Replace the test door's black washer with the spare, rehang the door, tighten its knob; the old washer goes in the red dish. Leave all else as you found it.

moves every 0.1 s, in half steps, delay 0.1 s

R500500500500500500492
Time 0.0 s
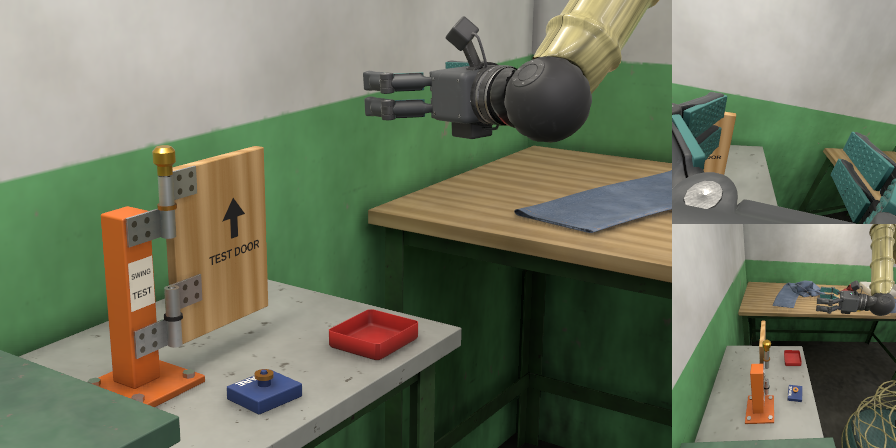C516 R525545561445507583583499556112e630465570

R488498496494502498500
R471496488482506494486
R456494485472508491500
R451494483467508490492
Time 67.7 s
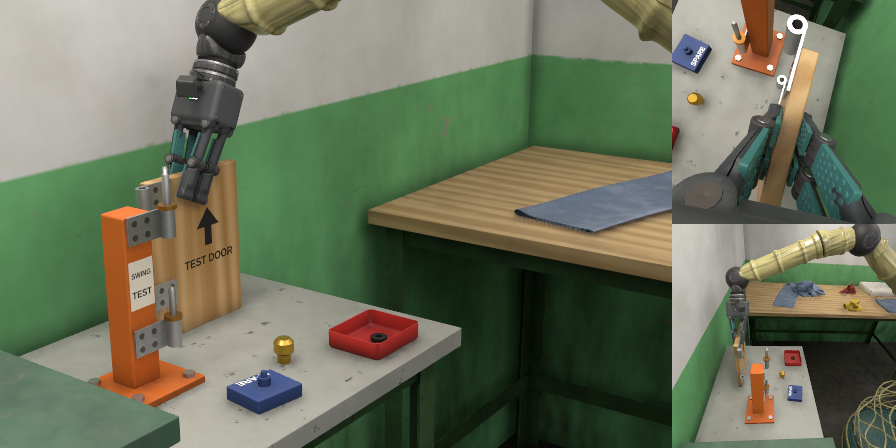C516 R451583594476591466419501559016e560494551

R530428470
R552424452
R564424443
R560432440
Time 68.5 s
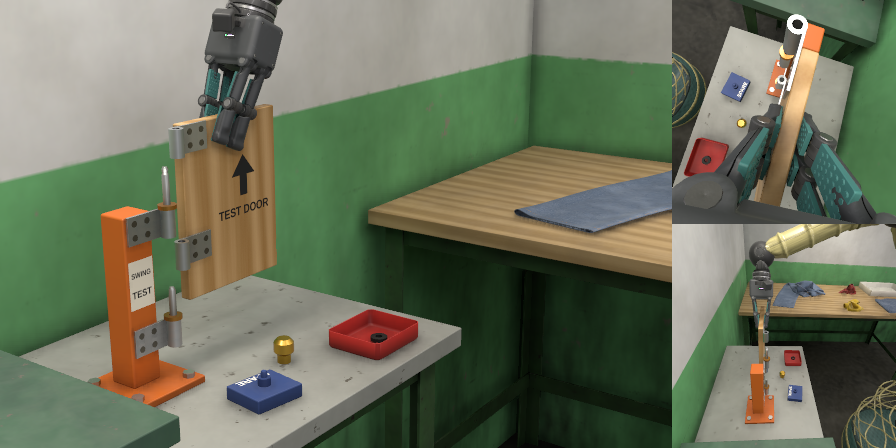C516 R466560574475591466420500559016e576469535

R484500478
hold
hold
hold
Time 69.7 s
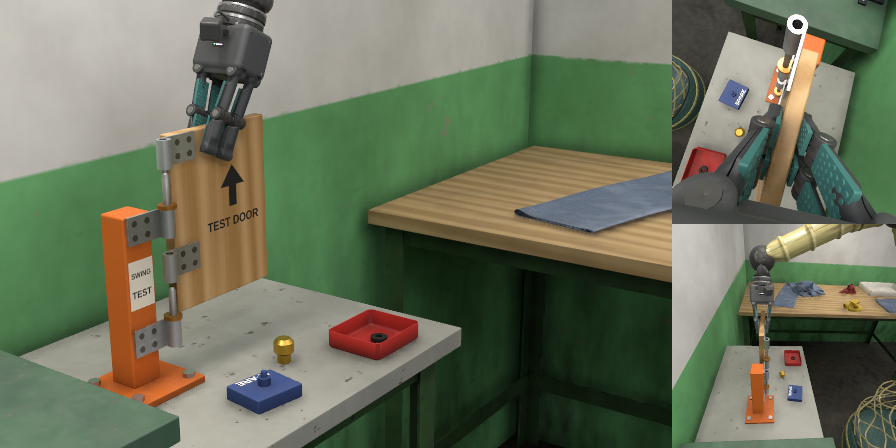C516 R463563570475591466419500559016e574469533

hold
hold
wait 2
R502498501
R502500501
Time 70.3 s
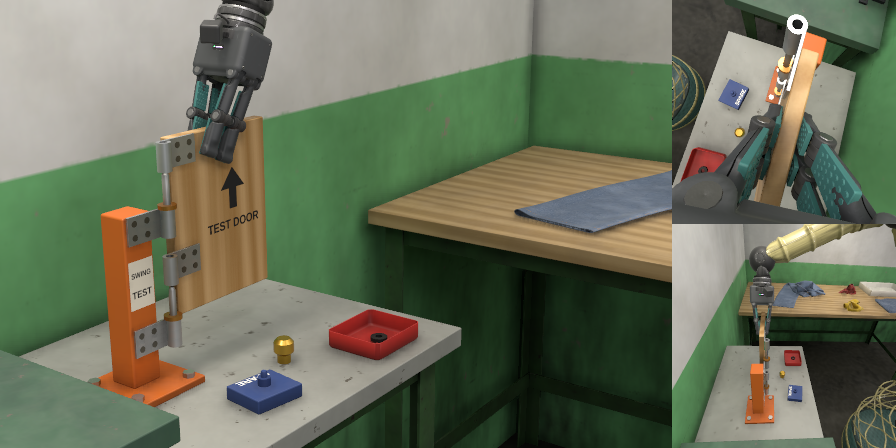C516 R463563570475591466420500559016e574469533

R502502501
R500502500
R501500498
R501502498501500498500
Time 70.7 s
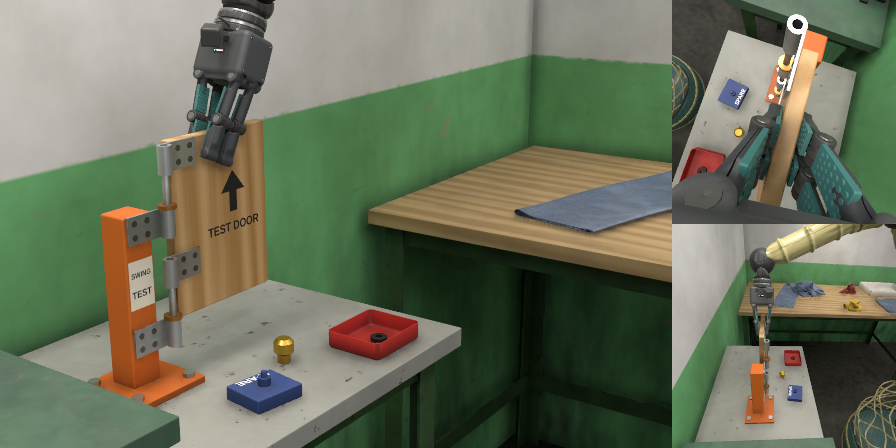C516 R463564570475591466419501559016e574470533

R500502500
R502502501
hold
hold
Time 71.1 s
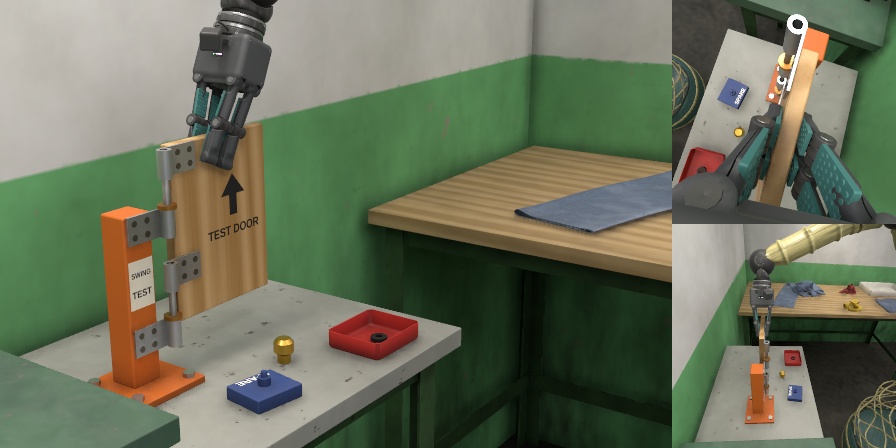C516 R463566570476591466419501559016e573470533

hold
R502514501
R503530500
R503538500
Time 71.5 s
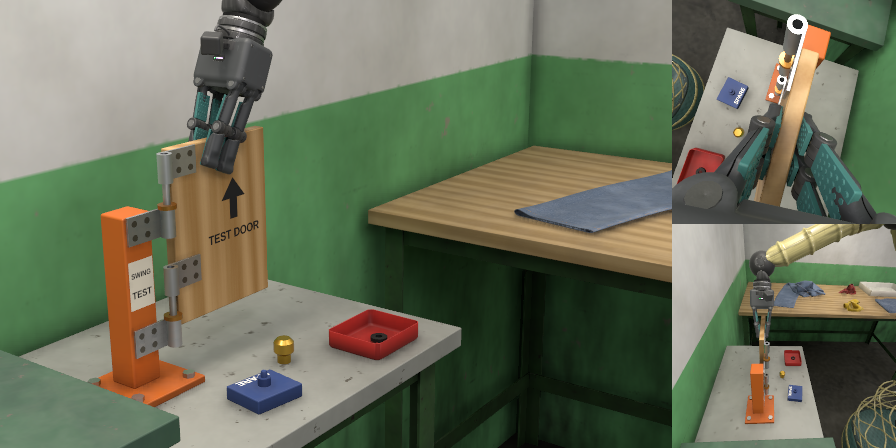C516 R463568570475591466420501560016e573470534

R500532500
R502518501
hold
R503502500
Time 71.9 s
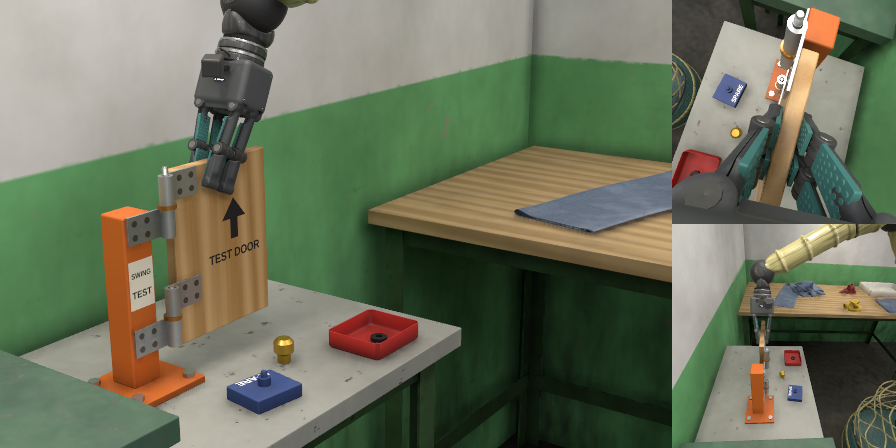C516 R463574570475591466420501559016e572472535

hold
R501504498500500500510
R500504500500498500503
R500502500500498500520
R500498500
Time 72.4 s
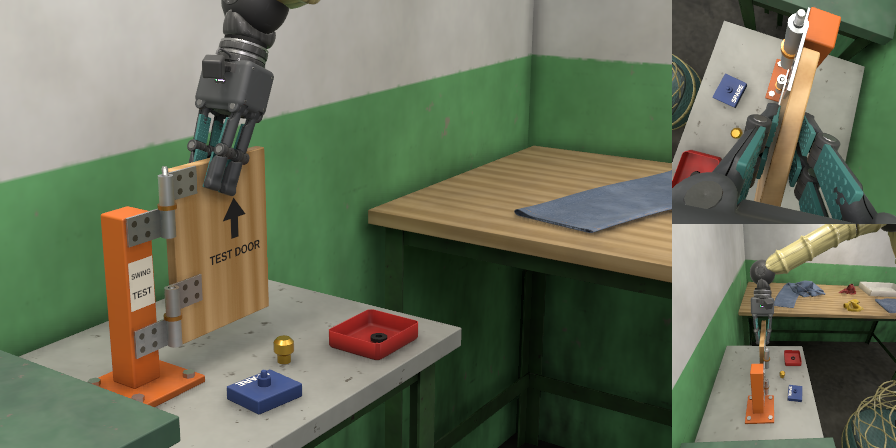C516 R463574570475591466419501559021e572472535

hold
hold
hold
hold
hold
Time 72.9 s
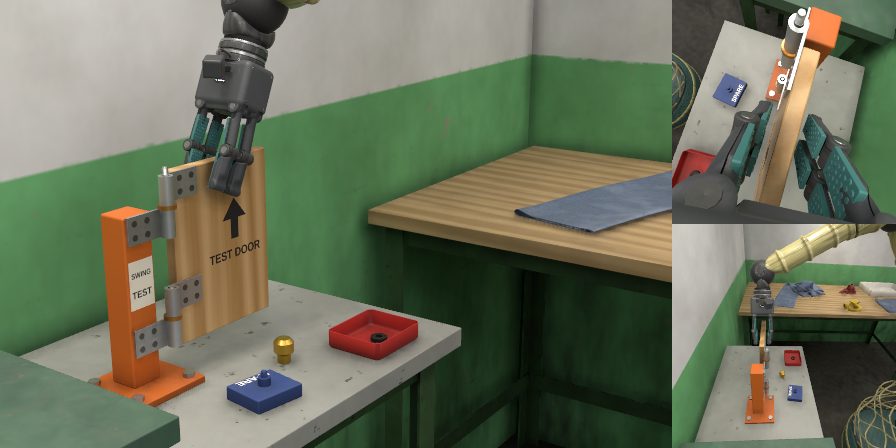C516 R463574570476591466419501559036e572472535

R507476508
R514452518500500500505
R519432525
R523430520501498498509
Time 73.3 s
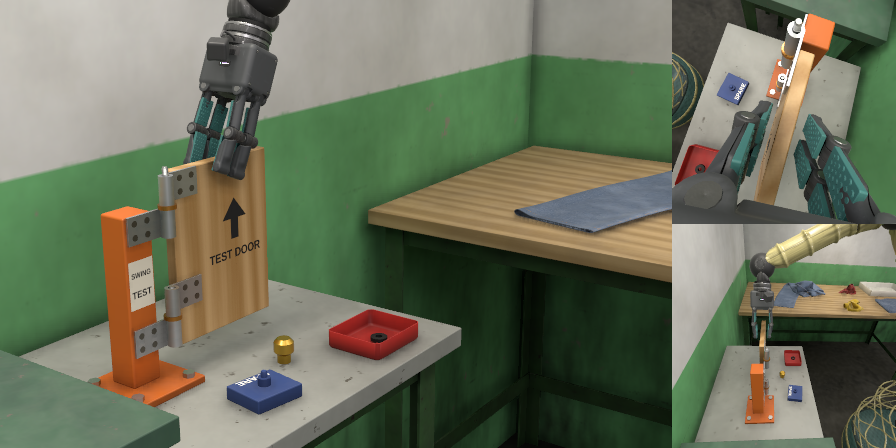C516 R465567573475591466419500559040e574471535

R535446494504486498500
R551466463507476498504
R555488444508470496500
R552506439509466494500
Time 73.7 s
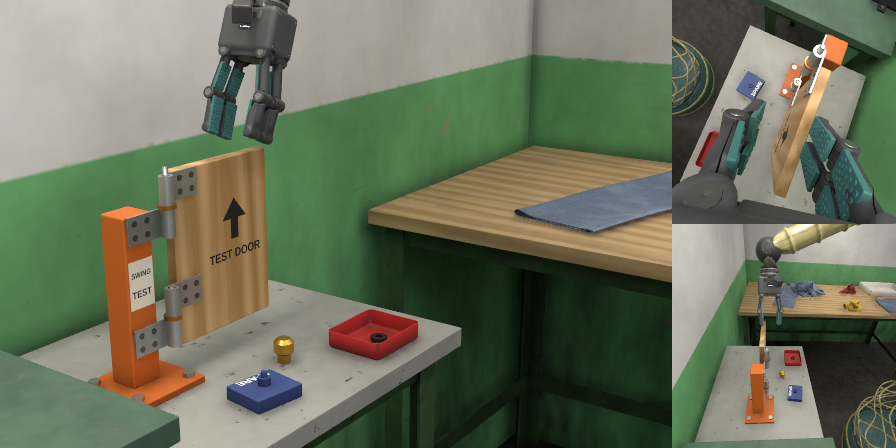C516 R474557569480592467413499549050e581464532

R542528449511466496500
R533542460512466497503
R524560475512466497500
R514572491514466498500
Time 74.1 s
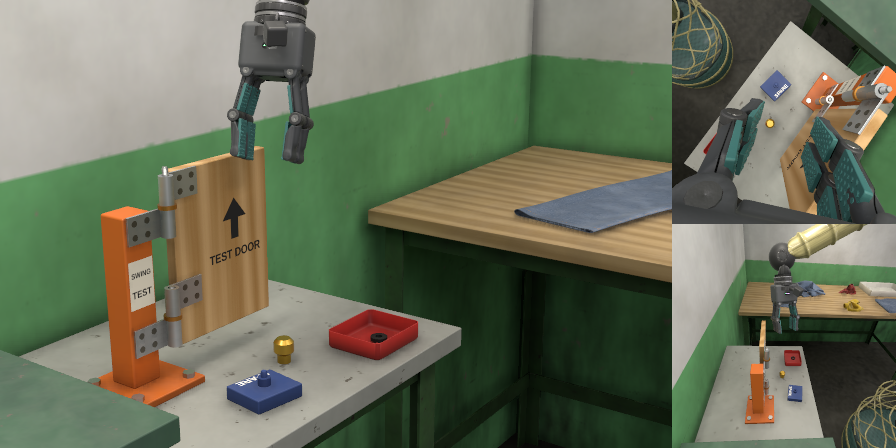C516 R482564559490595471403498526053e585459526

R507584500514468498500
R504590505516468499500
R502592507514468501500
R502590507514468501500
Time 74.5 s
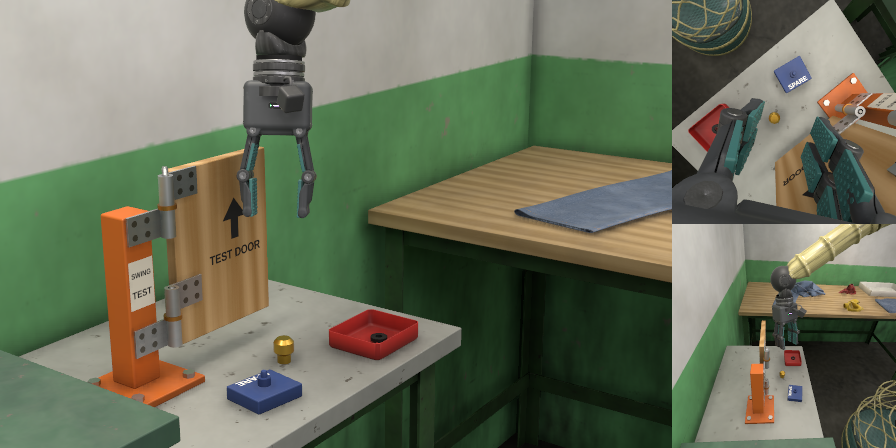C516 R484582560497598480400497501053e579463526

R502590507516468502500
R501590506517468501500
R502590504517468500500
R504586505514470501500
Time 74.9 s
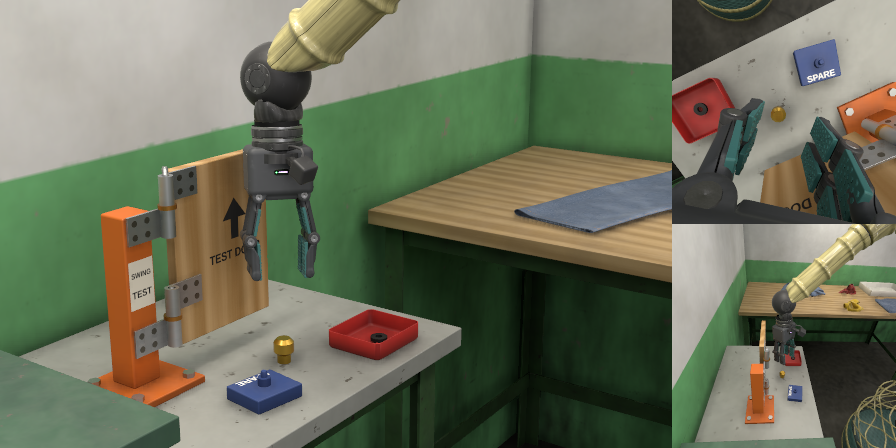C516 R484602561500600491403498476053e571470527

R502570507513474502500
R502554504512480501500
R502528501
R500508500
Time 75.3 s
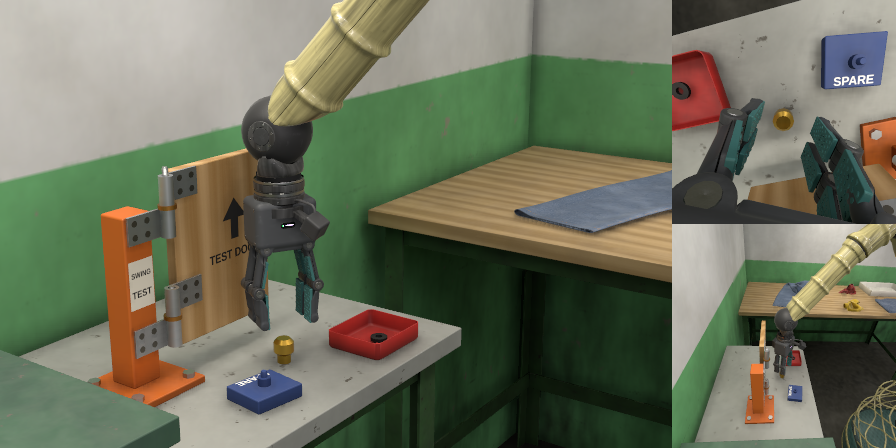C516 R485617562500600500409500460053e564476527

hold
hold
R500522500500500500493
R500544503500500500488
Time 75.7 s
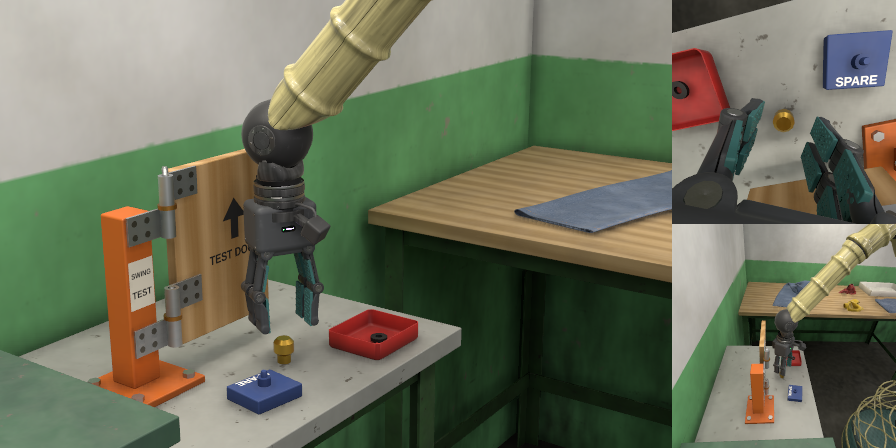C516 R484617563500600500408500460053e563476527

R500552503
R500542500
R501522498
hold
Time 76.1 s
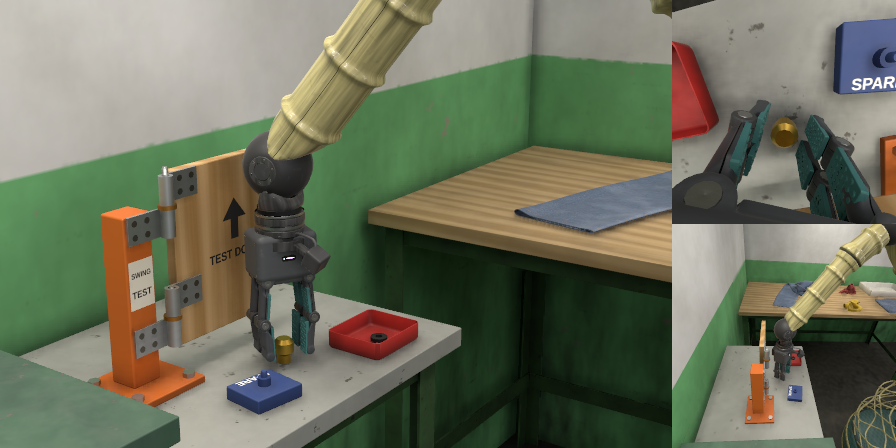C516 R484627563500600500408500460041e559481529

R500500500
R500500500500500500460
hold
hold
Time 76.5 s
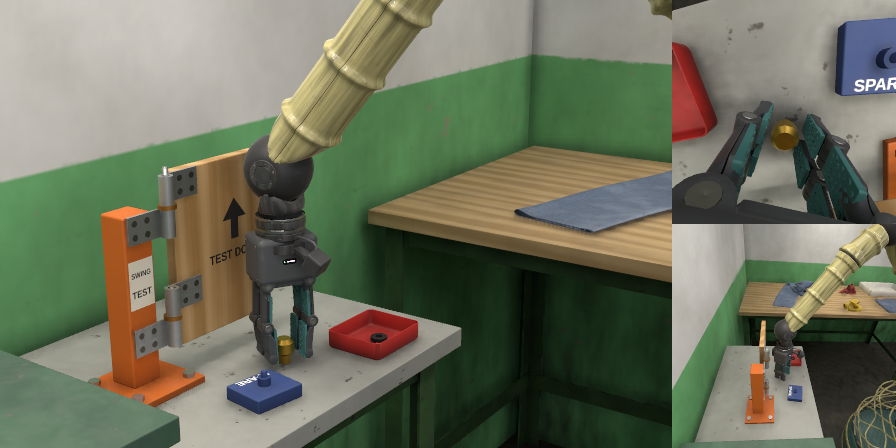C516 R485627563500600500408500460025e558482529

R500500500
hold
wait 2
R498474499500498500500
R497446498500494500500
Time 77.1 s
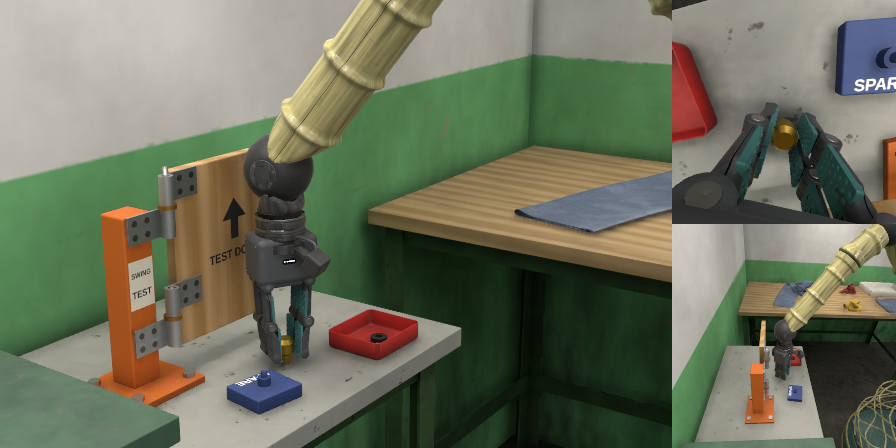C516 R485627563500600500408500460024e558482529

R493420492500484503500
R490406487499474504500
R486400485499468504500
R485400484499466504500
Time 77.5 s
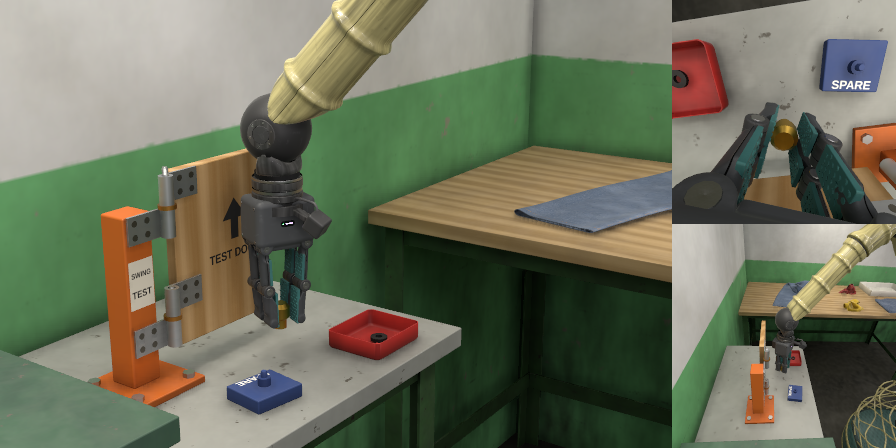C516 R483612561498600500414499449024e566474528

R483400482499464504500
R482400484499464504500
R485402484499464504500
R485400484499464504500
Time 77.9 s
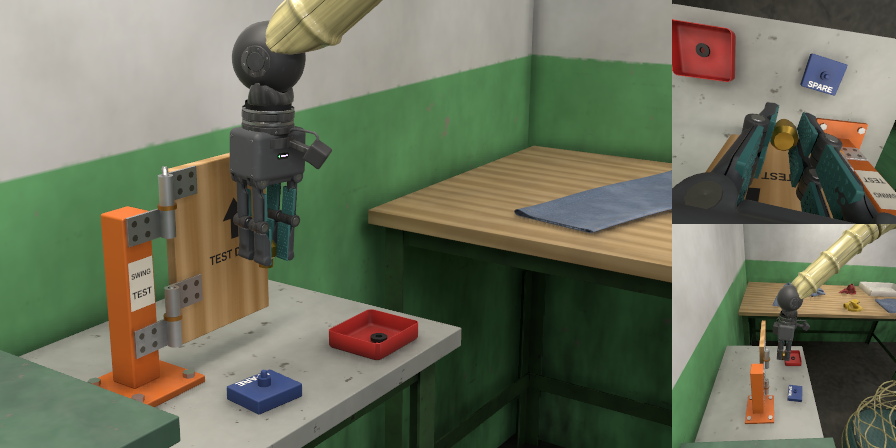C516 R480590558495600499430496428024e577465528

R483400482499464504500
R482402484499464504500
R478406483499464504500
R472412484500464503500
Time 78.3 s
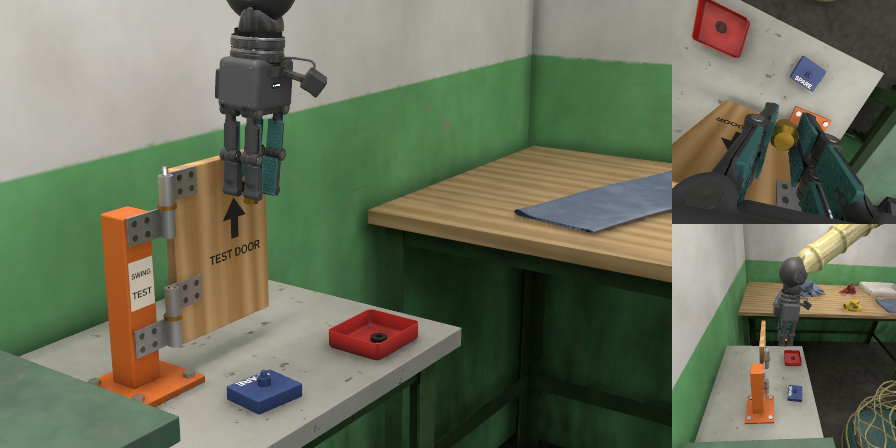C516 R476569554492600497453494412024e586460531

R458428483503466500500
R442448484502466497500
R423478482503468492500
R414500485504472491500
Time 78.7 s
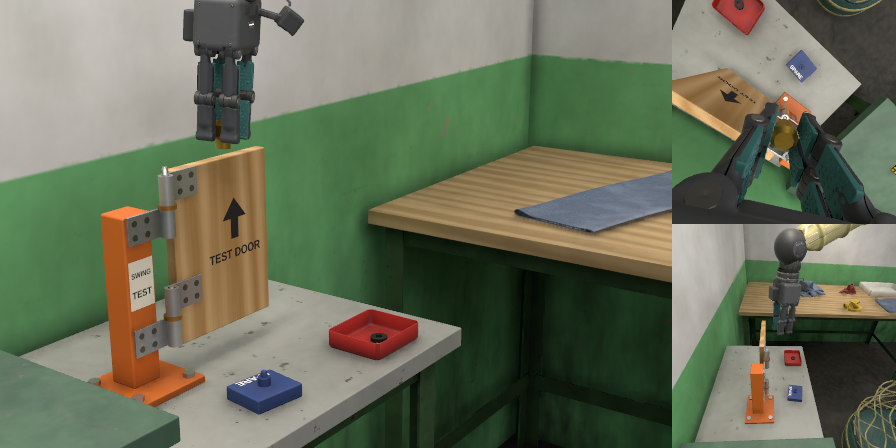C516 R468553550493600497477495403024e585462533

R426514489507480490500
R448516493505488494500
R475508496504494498500
R493502500502498501500
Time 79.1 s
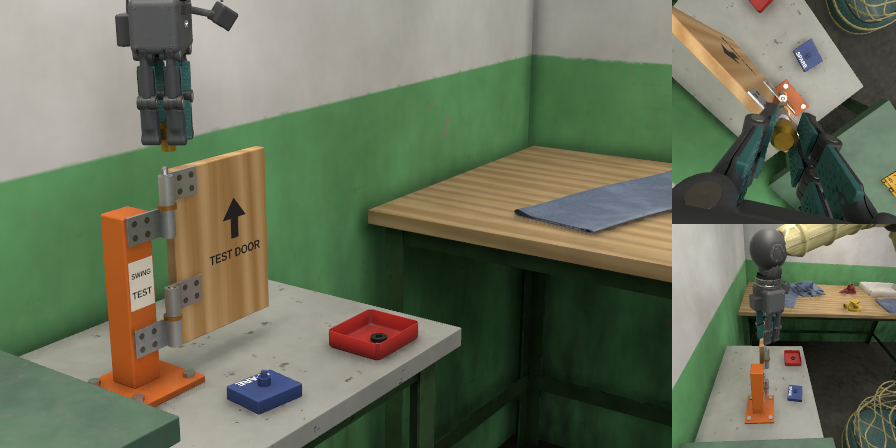C516 R453554548500600499493499400024e569473531

hold
hold
hold
R503504500
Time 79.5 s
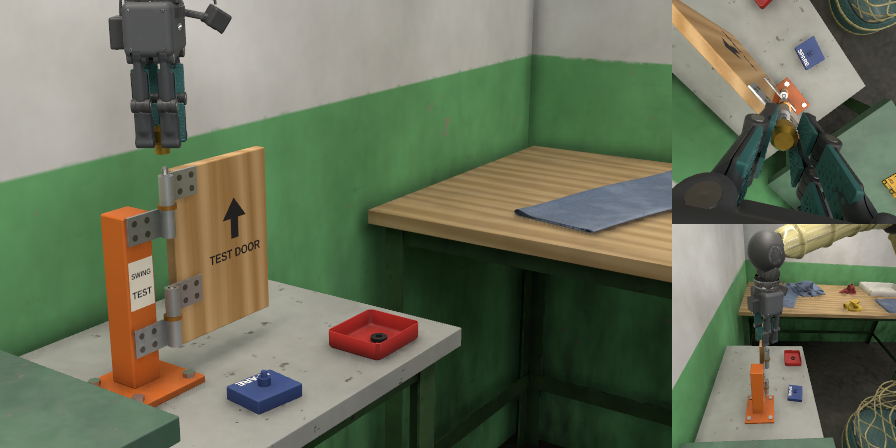C516 R452554548500600500494500400024e568473530

R503508500
R503510500
R500510500
R500510500
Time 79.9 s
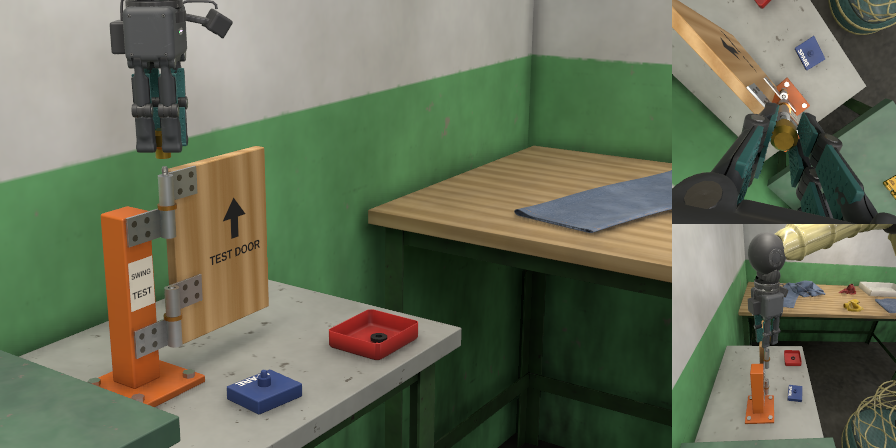C516 R452556548500600500494500400024e568473531

R500510500
R501510498e500504510
R501508498e501504508
R500508500
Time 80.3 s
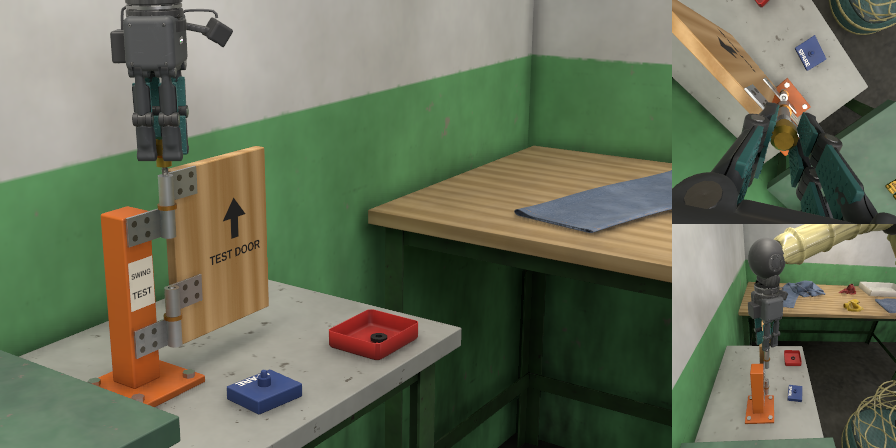C516 R452558548500600500494500400024e568474531

hold
R500502500
R500498500
hold
hold
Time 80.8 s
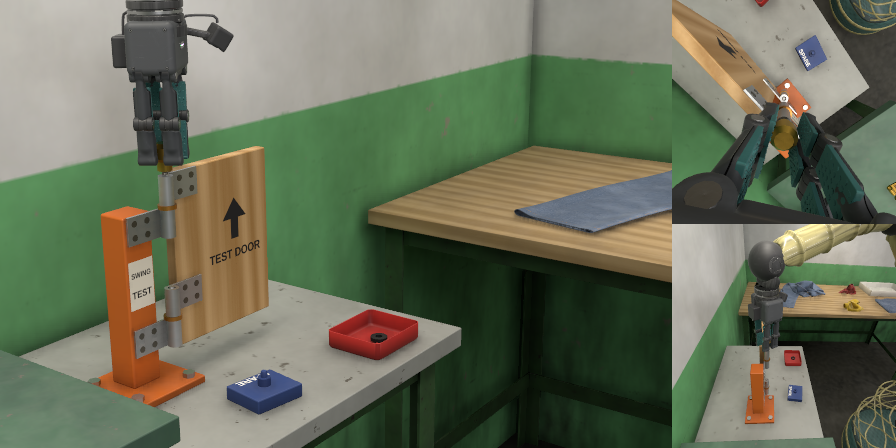C516 R452559548500600500494500400024e568474532

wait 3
R500500497
R500502497500506500500
R500502497500542500500
R500502497500580500500
R500502497500596500500
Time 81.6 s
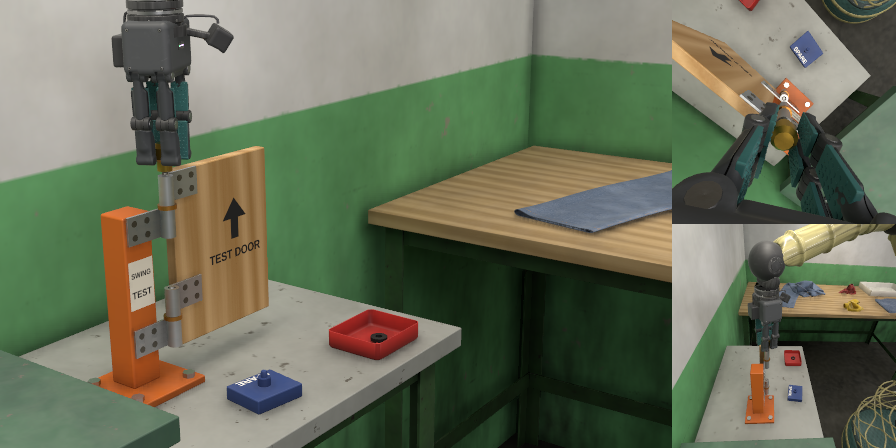C516 R452559548500600500473500404024e567474530

R500502497500598500500
R500502497500594500500e491498468
R500502497500590500500e497500490
R501502498500588500500e499500502
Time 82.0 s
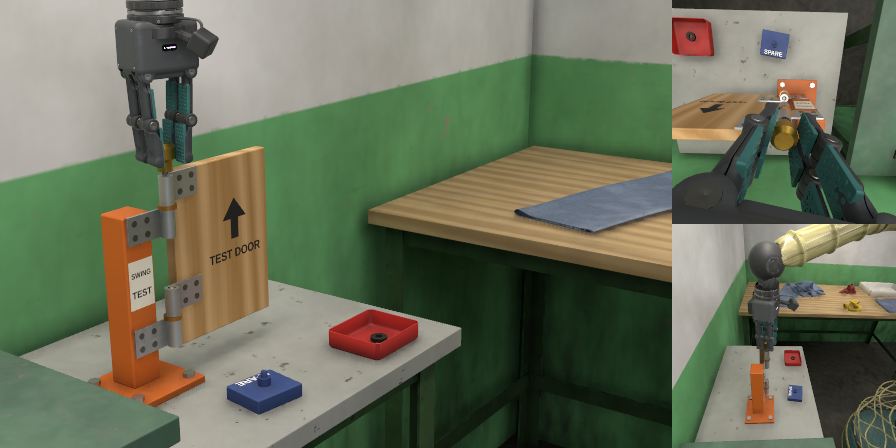C516 R452560548500600500416500445024e565473520

R500502497500586500500e501500508
R500502497500586500500e501502508
R500502497500586500500e498502499
R500502497500586500500e498500499
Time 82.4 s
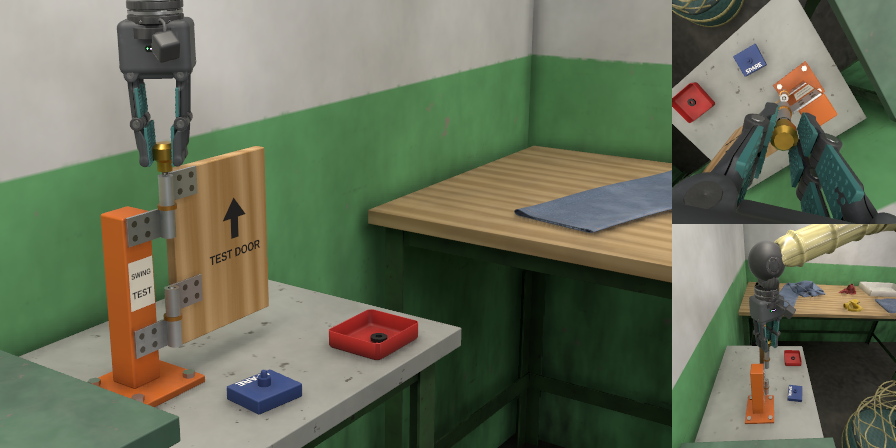C516 R452560548500600500400500507024e565473520

R500502497500586500500e499500502
R500502497500588500500e498500496
R500502497501588498500e498502499
R500502497501586498500e499502502
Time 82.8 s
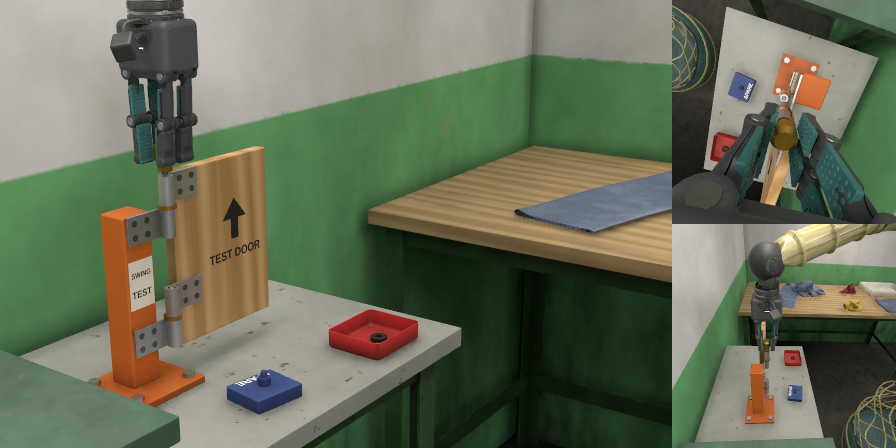C516 R452560548500600500425500567024e565473520

R500502497500586500500e498500496
R500502497500588500500e500500500
R500502497500576500500e498500496
R500502497500542500500
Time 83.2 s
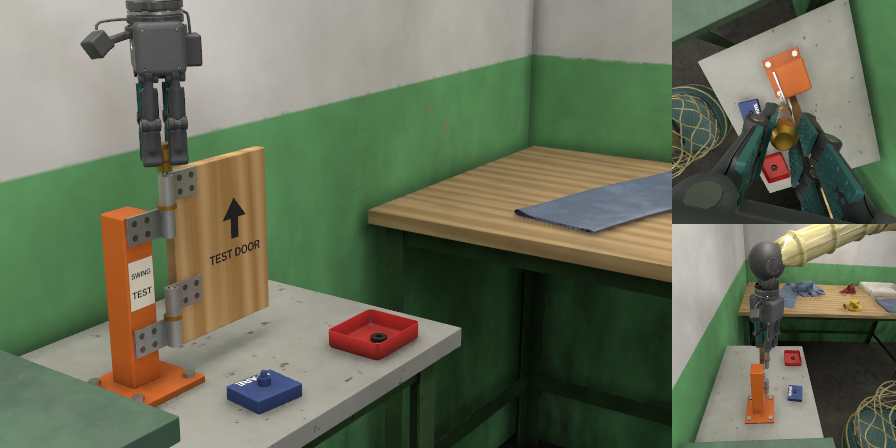C516 R452560548500600500480500598024e565473520

hold
R500502497500502500500
hold
hold
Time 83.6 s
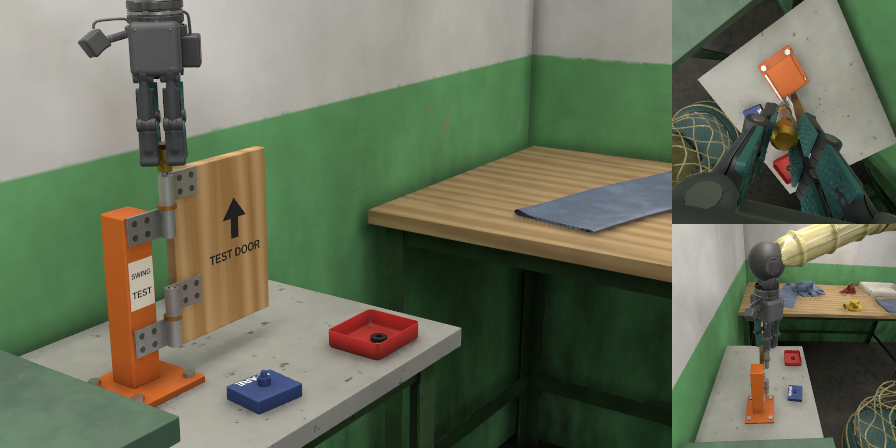C516 R452560548500600500493500600024e564473519

R500502497500498500513
R500500497500490500500
R501500498500452500500
R502498501500412500500e514504554
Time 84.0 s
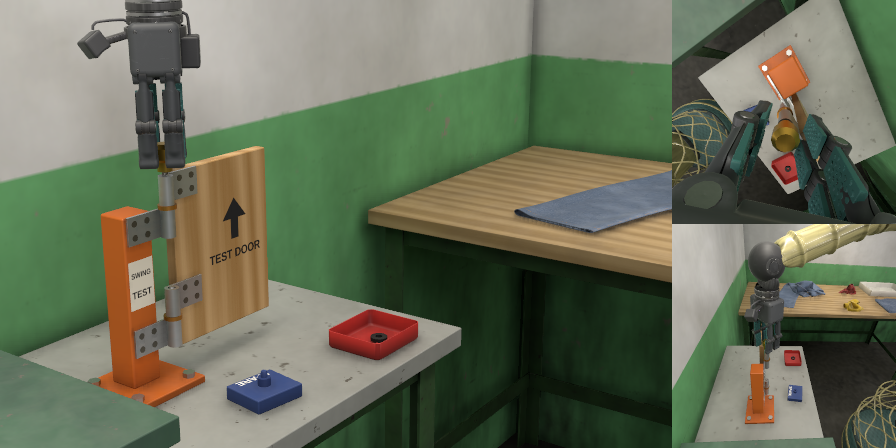C516 R452560547500600500485500599037e564473519

R500500503500392500500
R499500502498390499500
R500500497498390499500e513516565
R500500497499388502500
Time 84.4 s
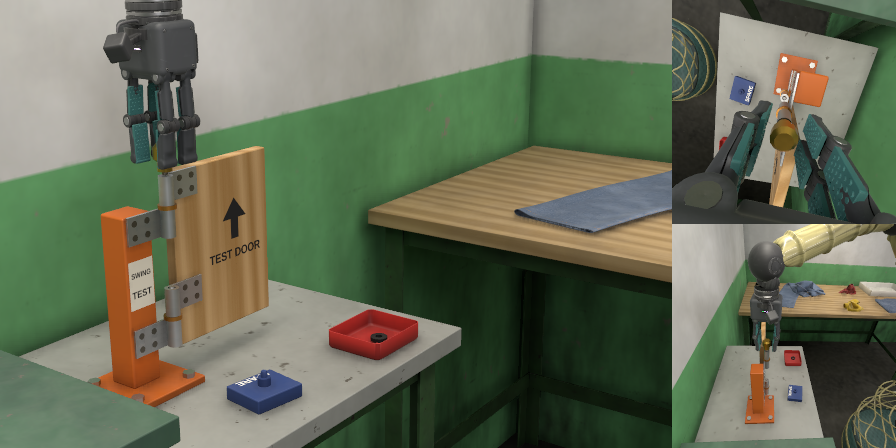C516 R452560548500600500419500559037e567474530

R500500503499390502500
R502500501500390500500e508526559
R500500497500390500500
R500500500498390499500
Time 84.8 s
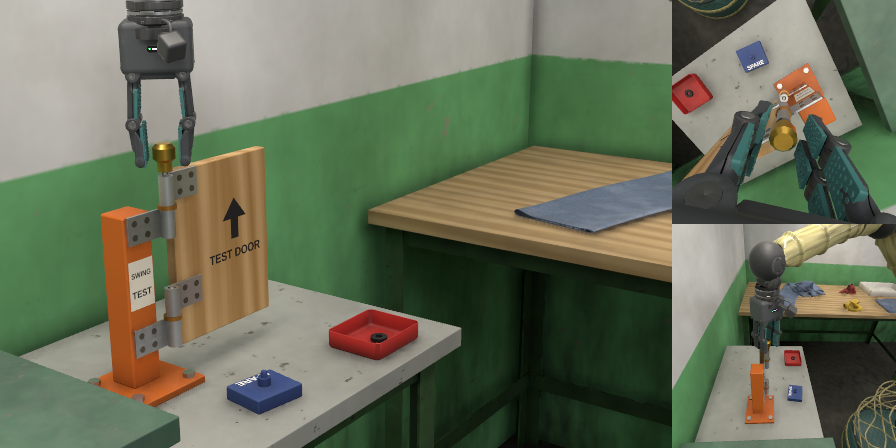C516 R452560547500600500402500479037e570478544

R500498500498390499500e503532552
R498500499500388500500
R500502500500388500500e502534547
R501500498500390500500
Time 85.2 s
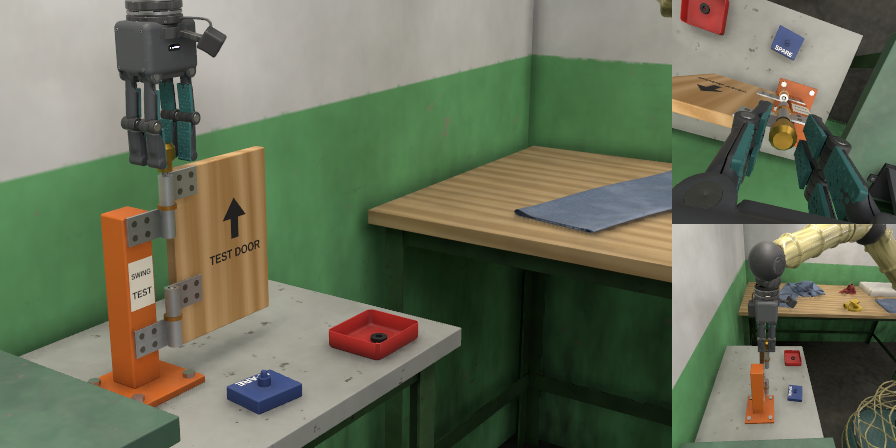C516 R452560548500600500450500413037e571485554

R500500500500390500500e500536540
R500500500500390500500
R500502500498390499500e498536536
R500500500498390499500
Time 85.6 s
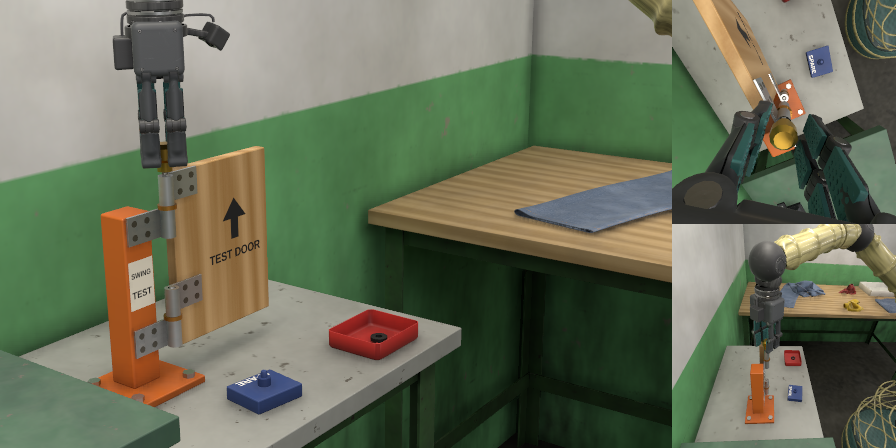C516 R452560548500600500530500405037e571492563

R498500499500390500500e497536530
R500500497500390500500
R501502498500390500500
R500500500500392500500e497532523
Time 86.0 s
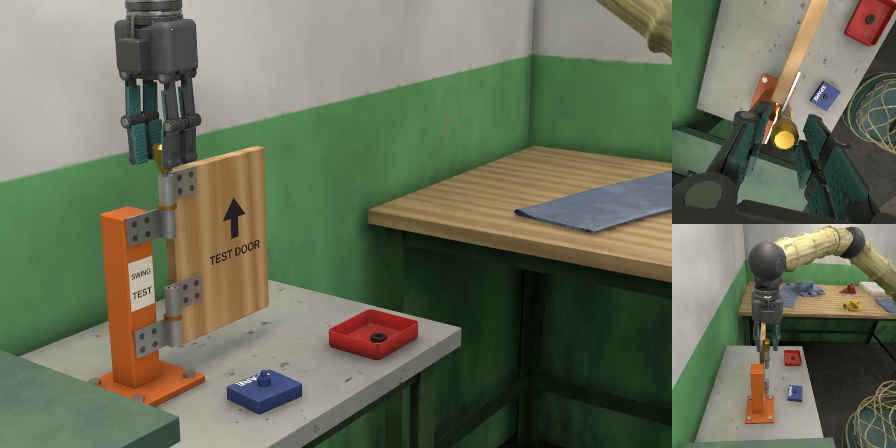C516 R452560548500600500591500458037e570500570

R500500497498394499500
R500500500498396499500e494534521
R500500500500396500500
R500500500500394500500e497532518
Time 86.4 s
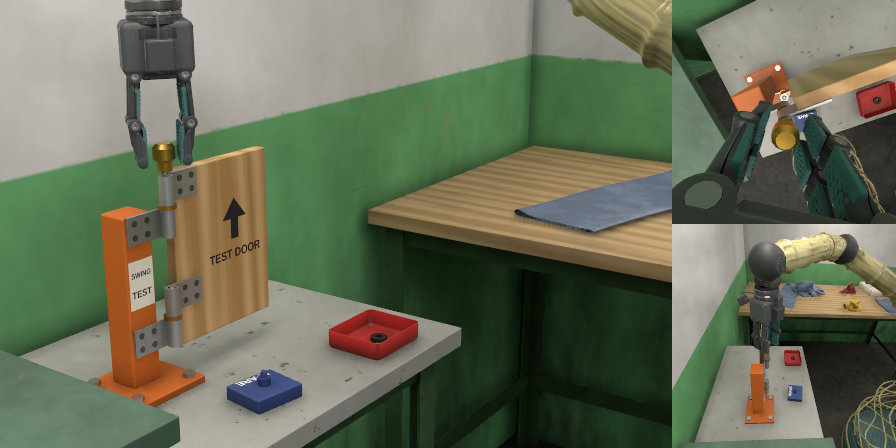C516 R452560548500600500593500536037e569506574

R498500499500394500500
R500502500500396500500
R501500498500422500500e497520510
R501498498500464500500
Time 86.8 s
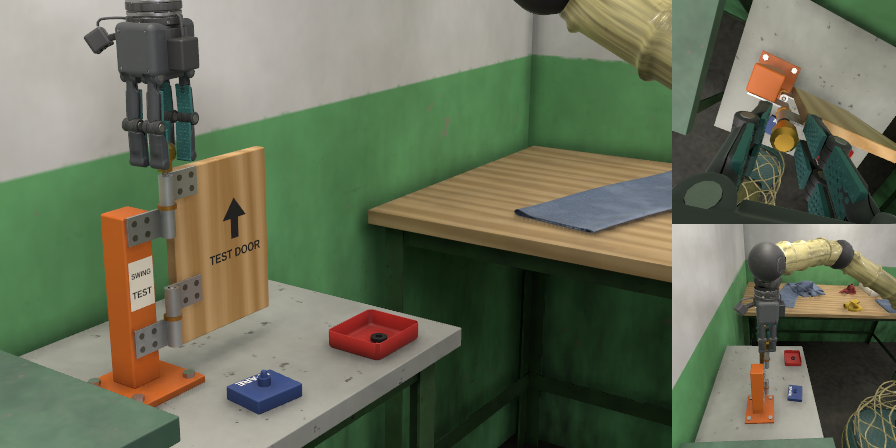C516 R452560548500600500542500591037e568512577

hold
hold
R500500497500500500463
hold
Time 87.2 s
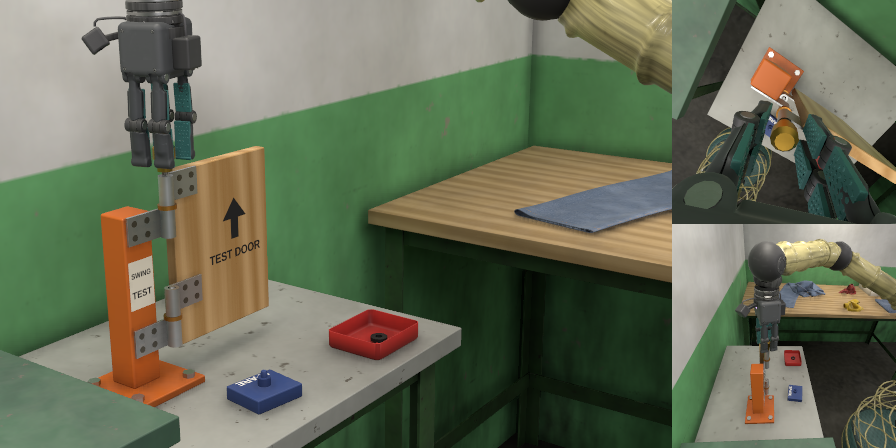C516 R452560548500600500534500594036e568514578

hold
hold
hold
R500500497500528500500
R500500497500570500500
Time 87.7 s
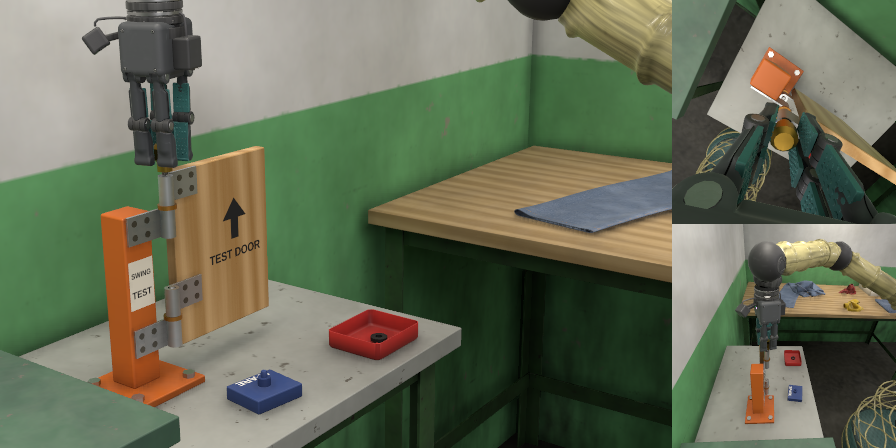C516 R452560548500600500534500594024e568514578

R500500497500596500500e504478488
R500500497500604500500
R500500497500606500500e505476486
R500500497500606500500
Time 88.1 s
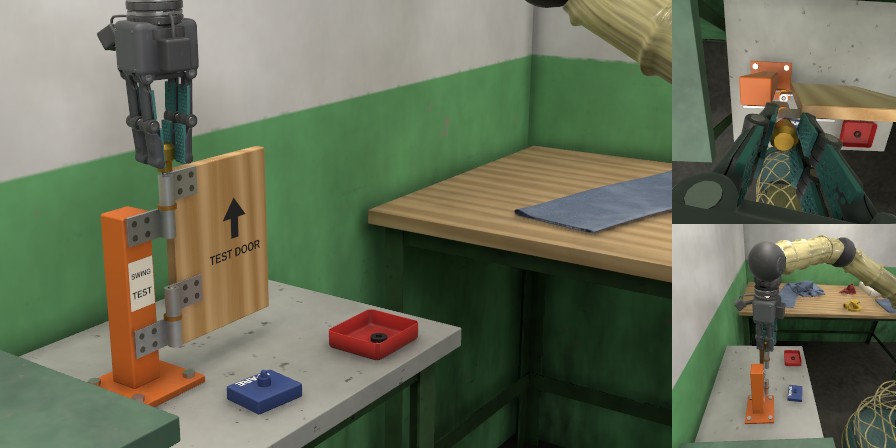C516 R452560548500600500583500556024e569509575

R500500497500606500500e505472484
R500500497500606500500
R500500497500606500500e503470480
R500500497500604500500
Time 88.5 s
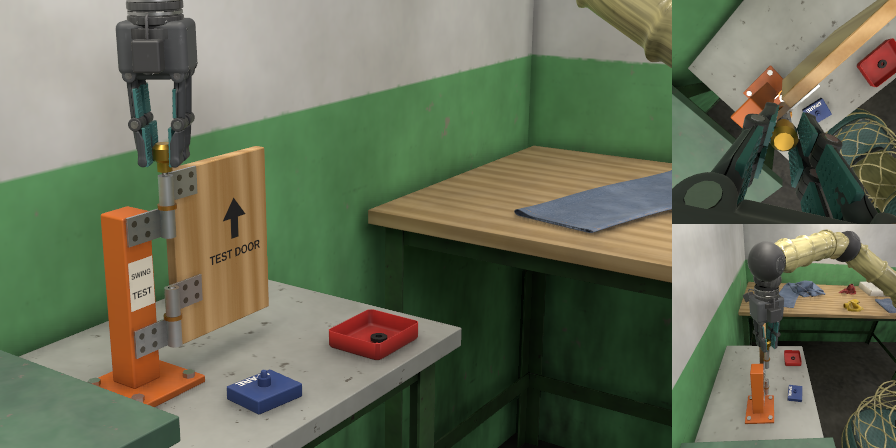C516 R452560548500600500598500479024e570502572

R500500497500604500500e501470476
R500500497501606498500
R500500497500606500500e500466470
R500500497501604498500e500470470
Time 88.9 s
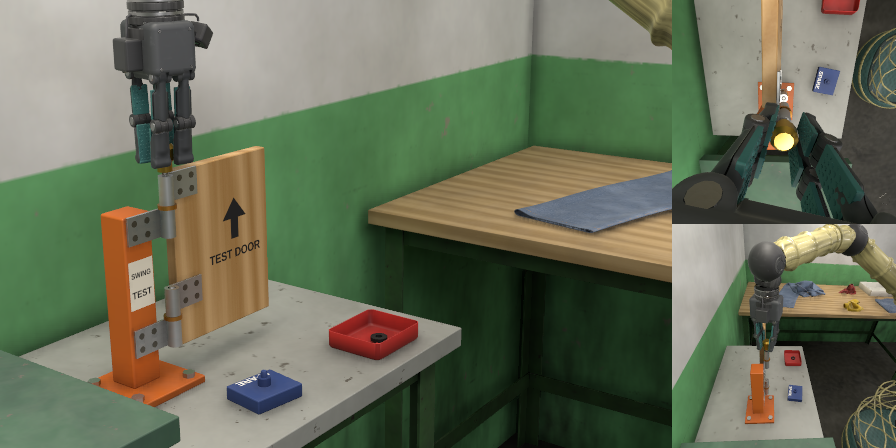C516 R452560548500600500554500416024e571496567

R500500497501604498500
R500500497500606500500e499468464
R500500497501606498500
R498500499501604498500e496470459
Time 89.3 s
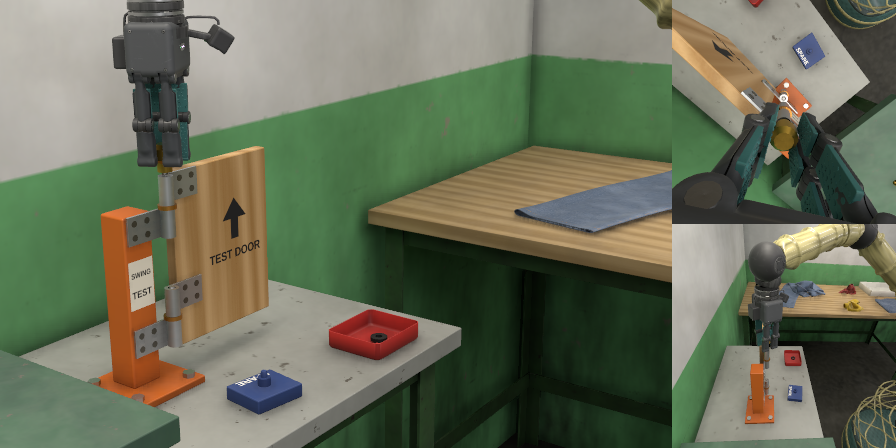C516 R452560548500600500478500402024e571489560

R500500497501604498500
R500500497501604498500e495472456
R500500497501606498500
R500500497501606498500e493474450
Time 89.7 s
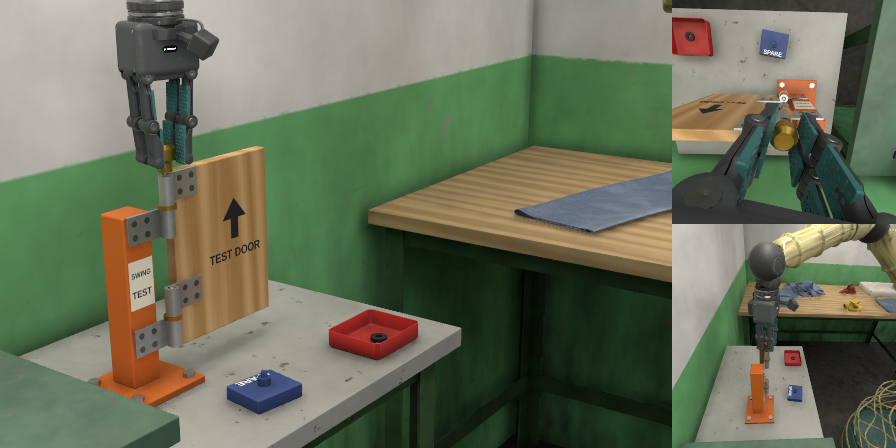C516 R452560548500600500416500446024e570482551

R500500497501604498500
R500500497501604498500
R500500497501604498500e490482444
R500500497501604498500
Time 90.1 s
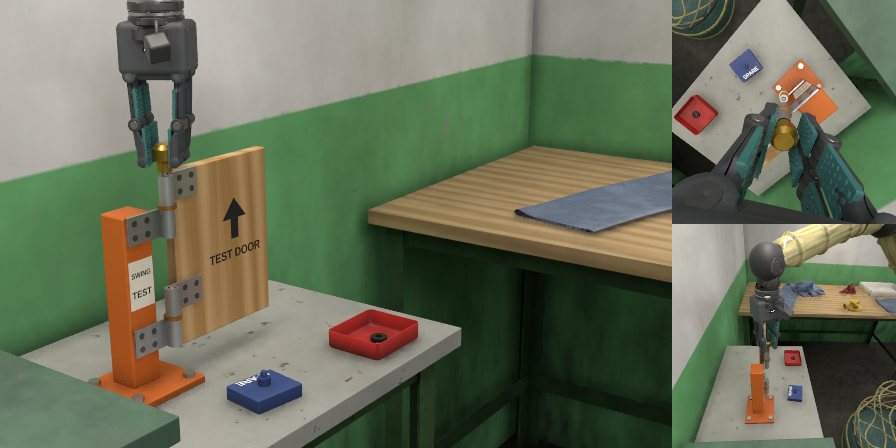C516 R452560548499600500403500523024e569477539

R500500497501606498500
R500500497501604498500e484488442
R500500497501576498500
R501500498500536497500
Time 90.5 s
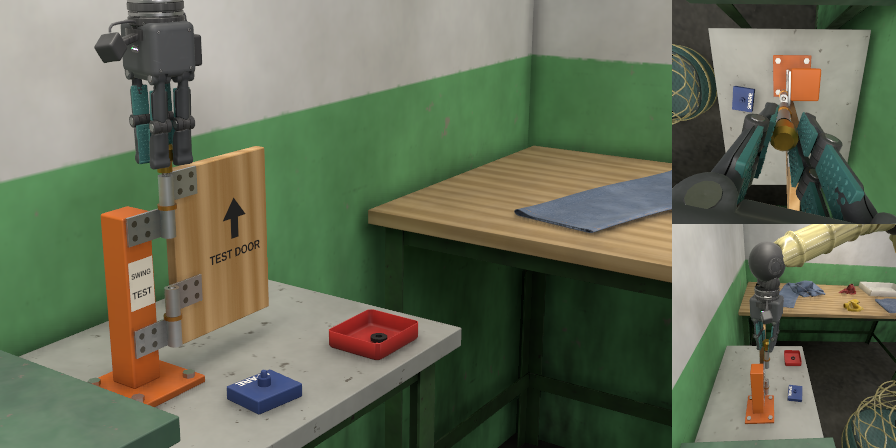C516 R452560548499600500447500585024e567473527

hold
hold
R500498497500498500513
hold
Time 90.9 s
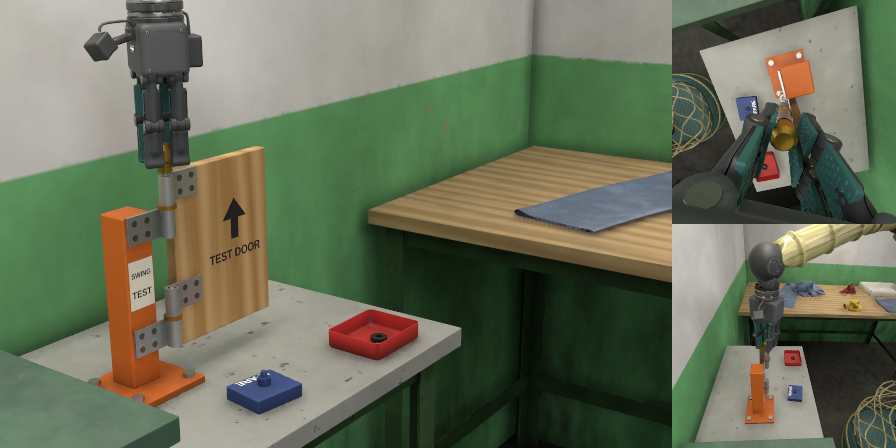C516 R452560548500600500462500592024e566473525

hold
hold
R502500501498490499500
R502500501500450500500
